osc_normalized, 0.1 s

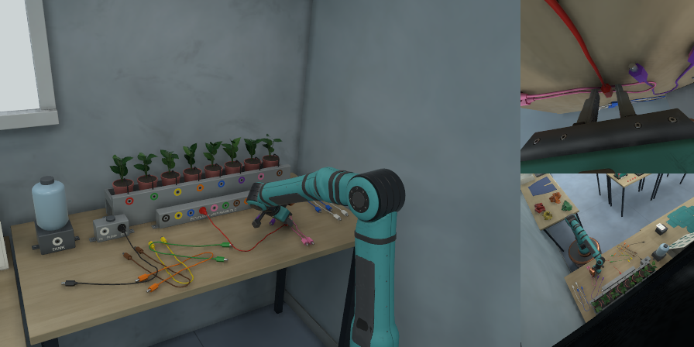R 666 -222 20, 5 -70 -71, 100 8 -1, 29. Camera -440 917 910, 68 -61 -40, -65 -76 5

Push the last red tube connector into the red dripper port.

[-0.001, 0.005, -0.003, 0.000, 0.000, 0.000, 1.00]
